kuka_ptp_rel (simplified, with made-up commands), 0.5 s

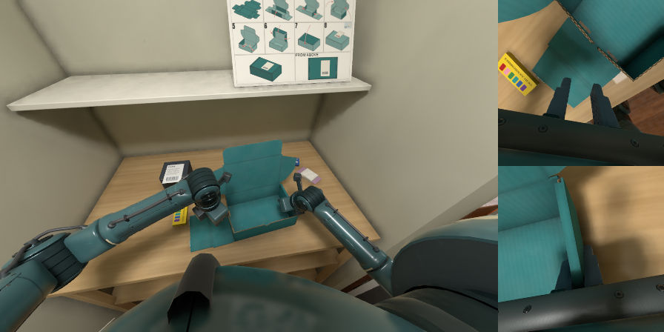R joints 0 28 -16 108 17 -69 22, 456 -261 24, 52 2 -86, 4 -100 -1, 9. L joints 53 18 -73 104 45 -100 17, 412 27 116, 19 2 -98, -83 -53 -17, 30. Torso joints 474. Base. Head -14 43. Camera 107 -18 608, 71 -17 -68, -24 -97 0

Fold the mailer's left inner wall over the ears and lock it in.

R: PTP_REL {A1 -0.04, A2 -0.02, A3 -0.01, A4 -0.06, A5 -0.03, A6 0.10, A7 -0.01}
R: GRIP(8.1)
L: PTP_REL {A1 -8.23, A2 10.97, A3 10.91, A4 -0.51, A5 2.82, A6 0.37, A7 23.37}
